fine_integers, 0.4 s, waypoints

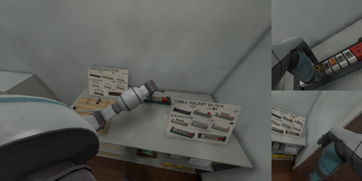R 151 -498 588, 0 0 -100, 100 0 0, 119, tips 21 -14 152, 30 130 154, 6 130 154. L 702 271 70, 1 0 -100, -88 -48 -1, 8, tips 21 -38 153, 24 -76 155, 9 -56 78. Base. Head 34 44. Camera 123 46 731, 59 40 -70, 56 -83 0
15085,-49850,58829,-22220,-22208,31,11900,2129,-1369,15188,2993,12969,15356,578,13033,15448,70239,27093,7046,-26988,15970,-106,797,2110,-3786,15319,2377,-7616,15495,909,-5631,7846,0,0,0,5981,7716

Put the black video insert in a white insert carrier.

15083,-49849,58831,-22219,-22209,30,11900,2124,-1353,15192,2996,12954,15362,572,13022,15453,67712,28006,9795,-25926,17914,-244,1711,2108,-3175,15321,2275,-8327,15498,910,-5548,8442,4,-2,0,5974,7716
